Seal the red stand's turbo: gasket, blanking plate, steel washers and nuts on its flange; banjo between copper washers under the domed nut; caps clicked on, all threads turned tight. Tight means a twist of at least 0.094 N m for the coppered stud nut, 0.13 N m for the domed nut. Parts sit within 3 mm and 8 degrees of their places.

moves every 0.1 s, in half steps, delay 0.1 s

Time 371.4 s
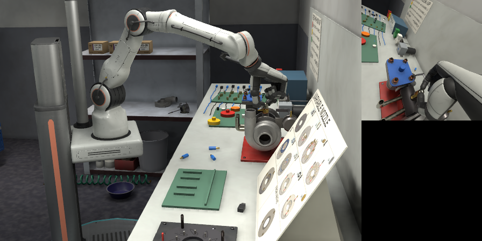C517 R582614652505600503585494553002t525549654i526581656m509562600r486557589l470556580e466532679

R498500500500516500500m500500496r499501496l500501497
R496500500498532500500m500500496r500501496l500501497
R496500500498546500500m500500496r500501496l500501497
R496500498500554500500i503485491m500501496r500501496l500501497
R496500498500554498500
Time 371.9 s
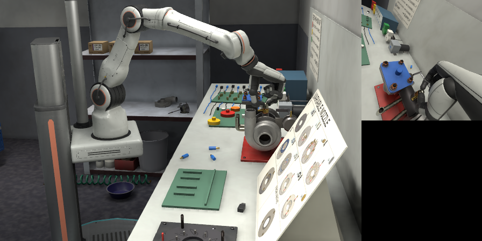C517 R582614652505600502595495530002t522549654i526581657m509562592r486558582l470558574e459528685

R496500498498548498500m500502498r499502498l500501499
R496500498498536500500
R498500496498526500500
R498500496498516500500t508517492r500502499
hold
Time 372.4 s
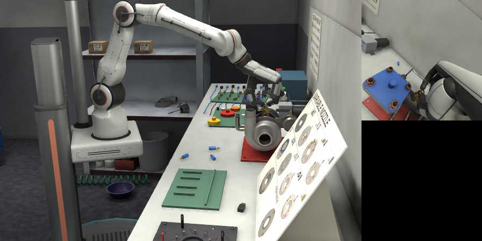C517 R582614652506600500600494497003t522548654i526582657m509564589r486560580l469559572e454525690

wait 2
Rt503509497i502492496
Rt499500500i500499500
Rt500499500i500501500
Rt500498500i499502500
Rt501498500i500503500
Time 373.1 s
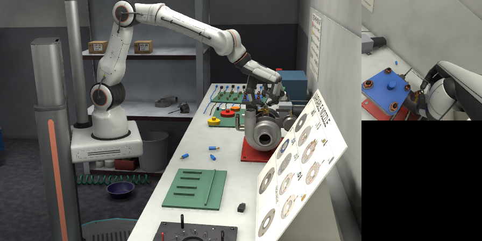C517 R582614652506600499600494495005t521547655i526582657m509564589r486561579l469559572e454525690

Rt501497500i500503500
Rt501495500i499506500m500499506r500498505l501498503
Rt502497500m500499508l501496505
Rt502500500i500503500m500500508r500497509l501497507
Rm500500508r500499506
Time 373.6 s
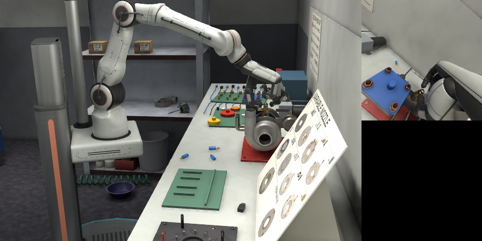C517 R582614652505600499600495494013t523542655i525589657m509563596r486559584l469556577e454525690

Rt501502500m500500503r500500505
Rm500499505r500500503l501500502
R498496500m500499504r500500503l500500502
R498490500m500500503r500500503l500500503
R498486500m500500502r500499502
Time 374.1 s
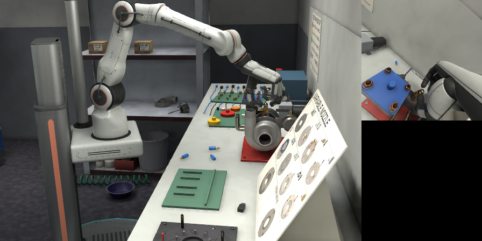C517 R582613652505600499600495494010t524544655i525590657m509562605r486558592l469555582e454525690

R498484500r500499502l501500502
R498486500
hold
hold
hold
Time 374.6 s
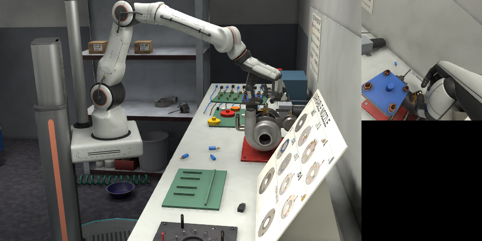C517 R582611652506600499600494494010t524544655i525590657m509562606r486557594l470555584e453524691

hold
R496480518t500499500
R494462540
R491446570
R487446594
R487464610500502502500
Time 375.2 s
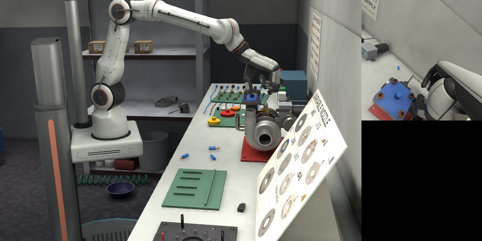C517 R581603662506600499600494494011t524544655i525590657m509562606r486557594l470555584e450523694

R487490614500506502500
R489510598500514500500
R489518582500520500500
R491526568502524500500
R493530562502526500500
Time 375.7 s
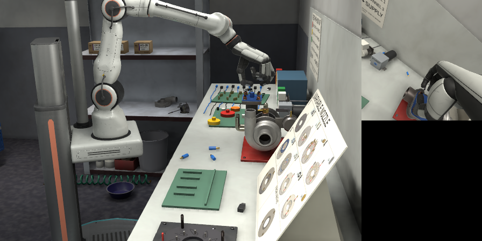C517 R578603688505600498598494482011t524543655i525590657m509562606r486557594l470555584e441520701

R492532558502528500500
R492534560500530500500
R493542562500534502500
R493548566500540502500
R493558576500548500500
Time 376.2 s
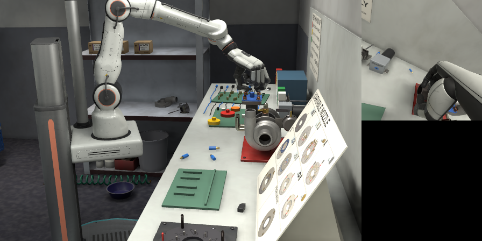C517 R577613705504600497589495455011t524543655i525590657m509562606r486557594l470555584e443520705

R493564586500554500500
R491572590500558500500
R489576592500562500500
R489580596500562502500
R489580598500558502500
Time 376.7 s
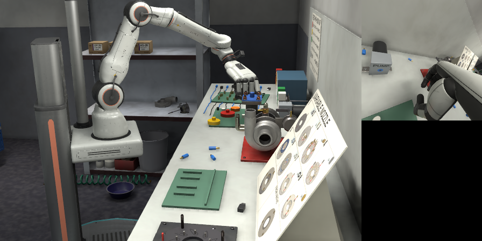C517 R574633731503600494548493413011t524543655i525590657m509562606r486557594l470555584e465530722

R489572596500550502500
R489564594502544502500
R491544572502532502500
R492528548502518502500
R496512524504508502500
